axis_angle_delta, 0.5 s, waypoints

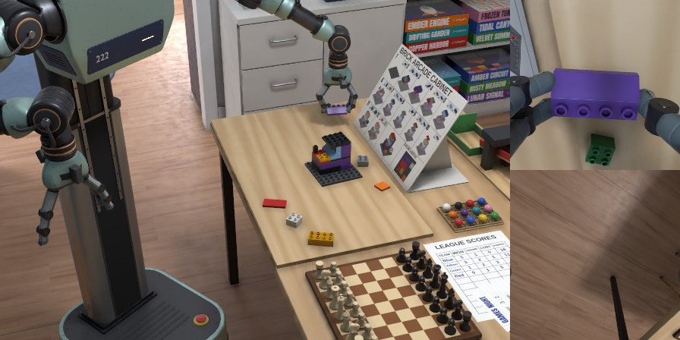R 349 -359 326, 0 0 -100, 0 100 0, 126, tips 0 -75 146, 12 74 147, -12 74 147. L 232 718 78, 0 0 -100, -69 -72 0, 57, tips 0 38 145, 12 -37 146, -12 -37 147. Base. Camera 1321 -931 1107, -56 63 -54, 77 64 -3

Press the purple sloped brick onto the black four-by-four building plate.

right position: 0.1 0.0 0.0; rotation: 0.48 0.88 -0.01 0.1
left position: 8.6 -5.9 3.7; rotation: 0.00 0.00 1.00 43.0; gripper: 4.2; thumb: 0.0 -2.5 -0.6; index: 0.0 2.2 -0.4; middle: 0.0 2.2 -0.4
base: 0.0 0.0 0.0
